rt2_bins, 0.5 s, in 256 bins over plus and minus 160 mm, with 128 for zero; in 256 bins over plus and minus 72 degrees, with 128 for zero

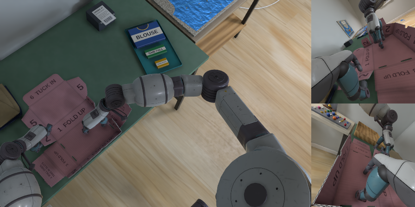R 749 52 23, 0 1 -100, 30 95 1, 43, tips 22 15 154, 22 101 155, 8 54 93. L 864 259 32, 6 -16 -98, -31 94 -17, 21, tips 24 -29 133, 25 -87 135, 8 -54 93. Base. Camera 312 320 1509, 20 -35 -91, -71 -70 11

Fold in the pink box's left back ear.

0 128 128 128 128 128 128 162 129 128 128 128 128 128 128 128 128 128 82 158 128 128 128 210 128 128 128 128 128 128 128 128 128 128 128 128
